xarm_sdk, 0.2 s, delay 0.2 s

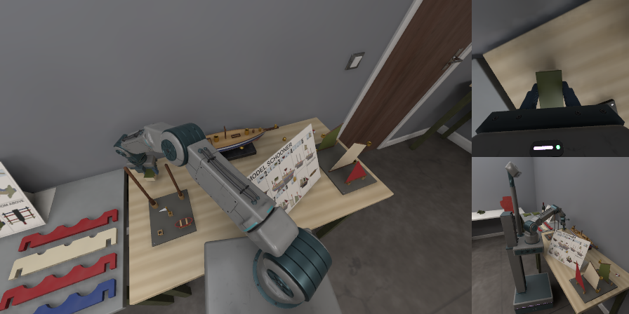R 555 482 62, 13 -3 -99, -10 -100 2, 45. Base. Head -7 51. Camera -1 140 802, 62 -8 -78, -13 -99 0
arm.set_servo_cartesian([555.0, 482.3, 61.5, 179.1, -7.8, -5.5])
arm.set_gripper_position(346)
base.move(0.0, 0.0, 0.0)
head.move(-7.4, 50.9)

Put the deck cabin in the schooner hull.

arm.set_servo_cartesian([557.0, 479.2, 70.0, 179.1, -7.7, -6.5])
arm.set_gripper_position(269)
head.move(-7.4, 50.8)
